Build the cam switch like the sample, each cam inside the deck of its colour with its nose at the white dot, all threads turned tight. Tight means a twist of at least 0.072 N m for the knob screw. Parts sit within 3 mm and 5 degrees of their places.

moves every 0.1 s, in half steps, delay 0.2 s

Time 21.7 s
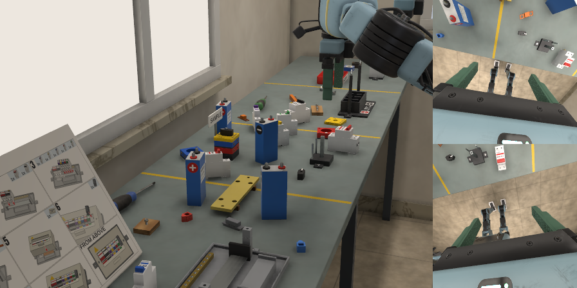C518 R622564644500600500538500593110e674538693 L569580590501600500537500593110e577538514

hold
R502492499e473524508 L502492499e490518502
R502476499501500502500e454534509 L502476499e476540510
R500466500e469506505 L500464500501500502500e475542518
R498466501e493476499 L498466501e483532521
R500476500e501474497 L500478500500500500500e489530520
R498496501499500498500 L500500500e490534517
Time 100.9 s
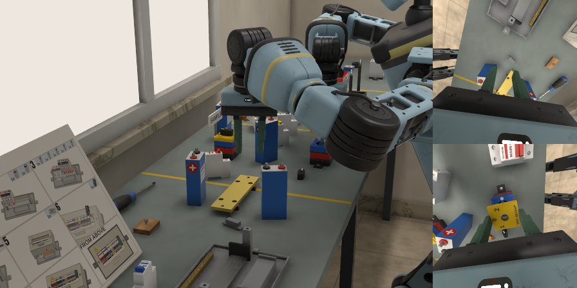C518 R571619638500600500593500463058e590555712 L517596536500600500401500513033e559567476

R502510504
R501510502
R499510503
R499510503
R501510502
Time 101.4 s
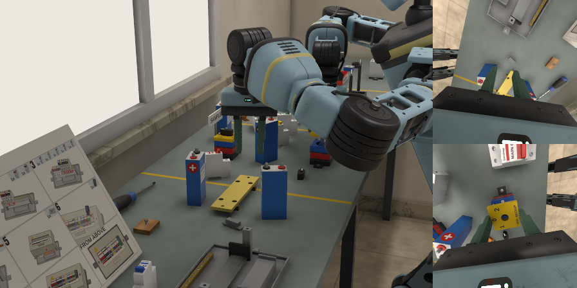C518 R571622639500600500593500463058e591557713 L517596536500600500401500513033e559567476

R502512499
R500512500
R500510500
R500510500
R500510500
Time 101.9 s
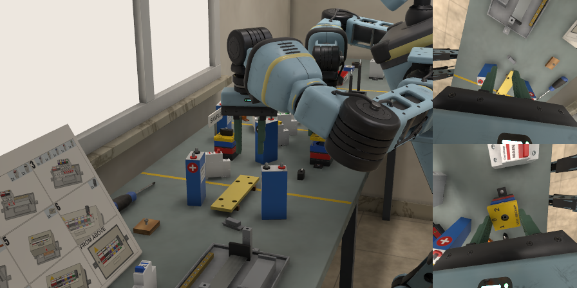C518 R571625639500600500593500463058e591559713 L517596536500600500401500513033e559567476

R500510500
R500512500
R500512500
R500512500
R501510502
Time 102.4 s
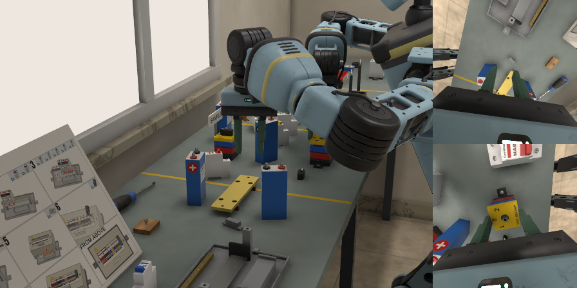C518 R571628639500600500593500463058e590561713 L517596536500600500401500513033e559567476

R501508502
hold
hold
R500500500500500500500
hold
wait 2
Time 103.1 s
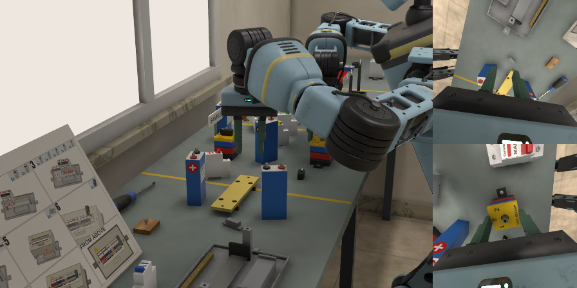C518 R571629639500600499593500463058e590562713 L517596536500600500401500513033e559567476

R500500500500500500516
hold
hold
hold
R500496500
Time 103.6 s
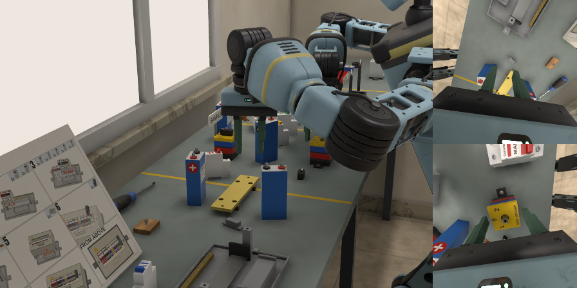C518 R571629639500600499593500463074e590562713 L517596536500600500401500513033e559567476

R499474498502500499500
R498450494
R480444469
R461452440500496500468
R449476417500494500500
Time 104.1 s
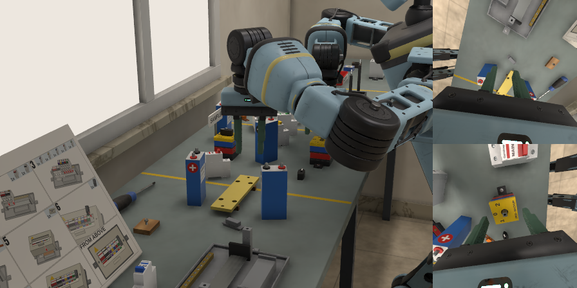C518 R571623639500600500593500463074e590559712 L517596536500600500401500513033e559567476

R443500409500494500500e449494407
R447528416500494500500e455510411
R455550430501494502500
R471568458
R488576483
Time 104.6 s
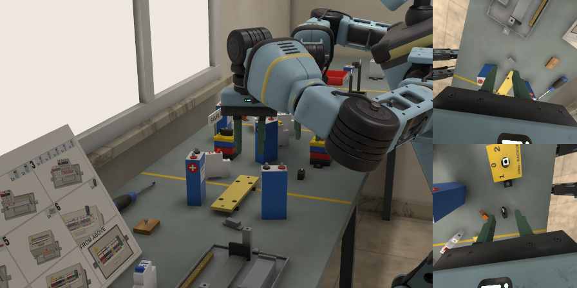C518 R557621617501600500595499468042e578556692 L516596536500600500401500513033e559567476

R497562499
R501544502
R499524503
R500508500
hold
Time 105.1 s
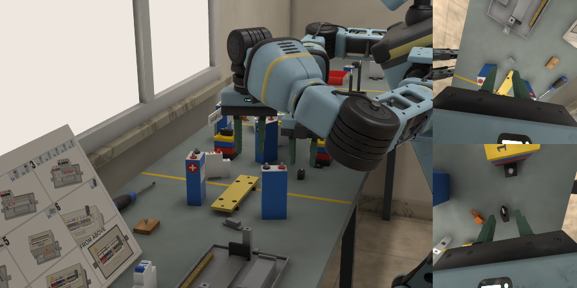C518 R554636613500600501595500469042e575566685 L517596536500600500401500513033e559567476

R500500500
hold
R499504498500498500500
R496506495
R496508495500496500500
R496510495
R497510497
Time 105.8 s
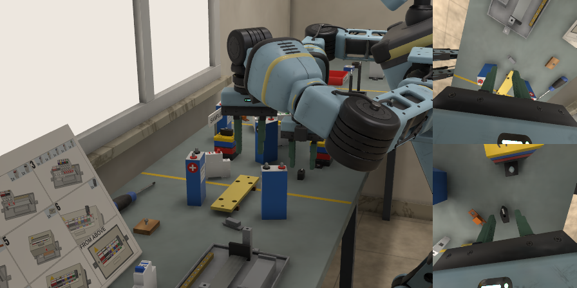C518 R554637612500600500595500470042e575567685 L517596536500600500401500513033e559567476

R499510498
R500510500
R500512500
R500512500
R500510500
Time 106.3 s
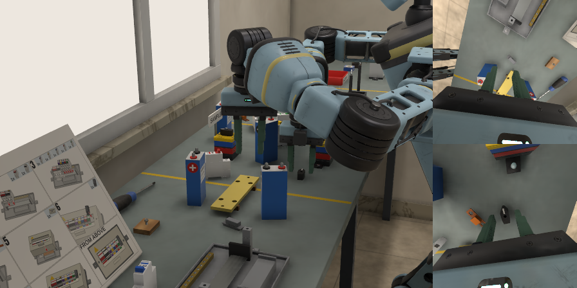C518 R553640612500600500596500471042e574568684 L517596536500600500401500513033e559567476

R500506500
R500504500
hold
hold
R500500500500500500460
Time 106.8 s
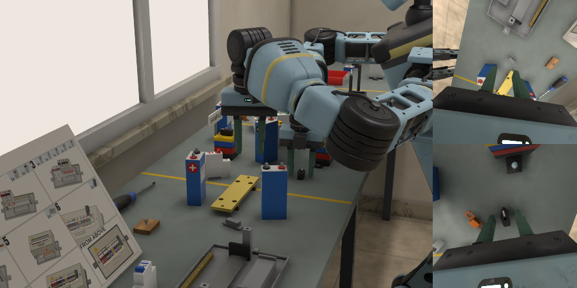C518 R553642612500600500596500471042e574570684 L517596536500600500401500513033e559567476

R500500500500500500460
R500500500500500500460
R500500500500500500472
hold
hold
